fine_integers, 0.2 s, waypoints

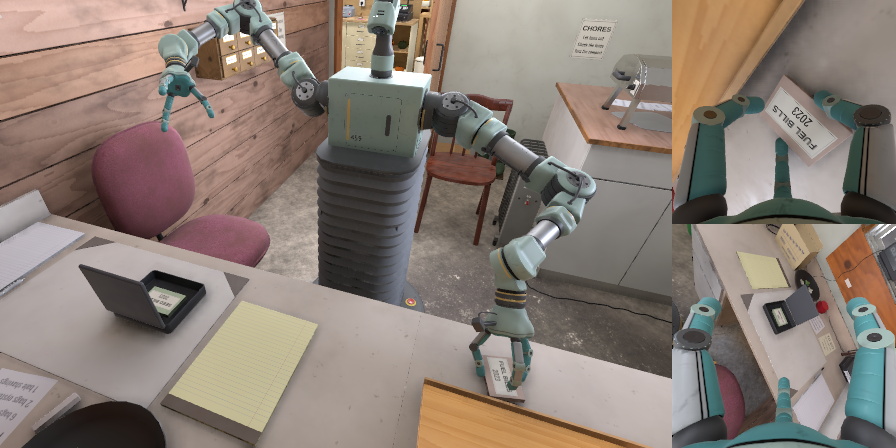R 318 -494 389, 71 49 -51, 65 -74 18, 142, tips 0 -82 147, 71 41 147, -71 41 147. L 587 442 28, 55 14 -82, -18 -94 -28, 67, tips 0 46 147, 29 -17 145, -37 -25 147. Camera 1133 247 722, -78 -26 -57, -33 94 2
31780,-49387,38919,-23541,-10231,-14397,14210,0,-8180,14669,7068,4079,14675,-7068,4079,14675,58715,44160,2805,-27782,3755,-8116,6723,0,4624,14673,2868,-1694,14474,-3744,-2548,14653

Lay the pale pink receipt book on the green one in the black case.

31822,-49310,38941,-23540,-10240,-14409,14210,0,-8180,14669,7068,4079,14675,-7068,4079,14675,58274,43326,4756,-27669,4263,-8251,4944,0,3384,14469,2488,-1465,14387,-2544,-1148,14353
